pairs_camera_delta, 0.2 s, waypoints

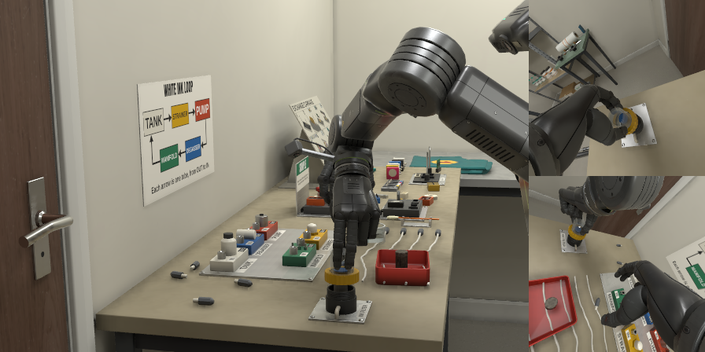R 169 37 1478, 2 99 17, -83 11 -55, 80, tips 15 -1 125, 24 94 125, 6 94 126, -10 40 66, -22 39 60. L 129 137 1254, -4 99 17, 1 -17 99, 31, tips 15 -23 124, 24 -68 125, 6 -69 125, -10 -43 56, -22 -42 51. Base. Camera 445, -2 -99 -17

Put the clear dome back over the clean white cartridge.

R: position x=-1 y=+0 z=-3 grip=-1 thumb thumb_x=+0 thumb_y=-1 thumb_z=+0 index index_x=+0 index_y=+0 index_z=+0 middle middle_x=+0 middle_y=+0 middle_z=+0 ring ring_x=+0 ring_y=+0 ring_z=+0 little little_x=+0 little_y=+0 little_z=+0 | L: position x=-1 y=+0 z=-3 rotation rx=-0.1 ry=+0.1 rz=+0.0 grip=-14 thumb thumb_x=+2 thumb_y=-28 thumb_z=-9 index index_x=-2 index_y=+15 index_z=-5 middle middle_x=+0 middle_y=+13 middle_z=-5 ring ring_x=+0 ring_y=+1 ring_z=+0 little little_x=+1 little_y=+1 little_z=+1 | base forward=+0 left=+0 turn_left=+0.0
